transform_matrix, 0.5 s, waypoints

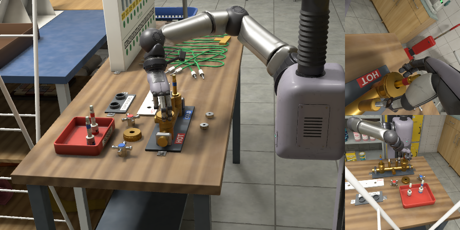R 425 -73 890, -1 -1 -100, -29 96 0, 57, tips 13 5 105, 20 74 105, 5 75 105, -9 33 55. Base. Camera 168 1147 1495, 17 -88 -44, -99 -16 -6
matrix: -0.956 -0.293 -0.006 0.425 -0.293 0.956 -0.005 -0.073 0.007 -0.003 -1.000 0.890; gripper: 0.057; thumb: 0.013 0.005 0.105; index: 0.020 0.074 0.105; middle: 0.005 0.075 0.105; ring: -0.009 0.033 0.055
base: 0.000 0.000 0.000

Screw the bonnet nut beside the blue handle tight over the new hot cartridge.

matrix: -0.014 -1.000 -0.002 0.425 -1.000 0.014 0.004 -0.073 -0.004 0.002 -1.000 0.879; gripper: 0.051; thumb: 0.012 0.010 0.105; index: 0.020 0.069 0.105; middle: 0.006 0.070 0.105
